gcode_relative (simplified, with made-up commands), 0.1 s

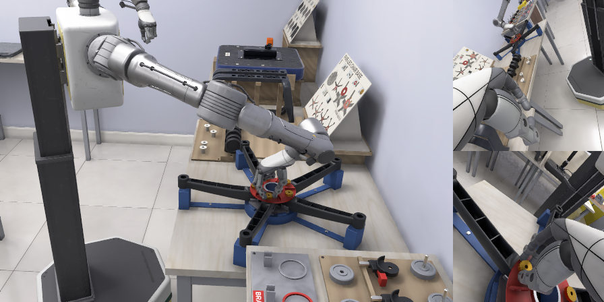R 480 -500 874, 0 0 -100, -89 45 0, 15, tips 16 35 134, 26 65 135, 5 66 135, -12 47 60. L 365 579 1093, 0 0 -100, -17 99 0, 4, tips 17 -36 122, 19 -66 124, 7 -47 80, -11 -43 71. Base. Camera -117 -1516 1620, 36 81 -46, 92 -38 4

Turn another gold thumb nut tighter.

T1 G91 G1 X-0.2 Y0.3 Z0.0 A0.0 B0.1 C-1.5 S0.0
T2 G91 G1 X0.0 Y0.0 Z0.0 A0.0 B0.0 C0.0 S3.6
